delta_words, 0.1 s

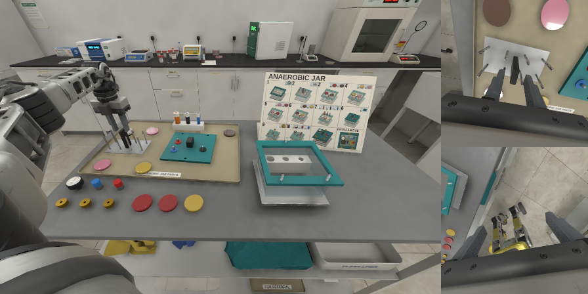R 361 90 39, 0 100 0, 68 0 -73, 110. L -394 350 564, 0 100 0, 100 0 -7, 36. Base. Camera 450, 0 62 78, 100 0 0

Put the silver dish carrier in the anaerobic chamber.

L right 1 down 19 tipaway 0 B500500500
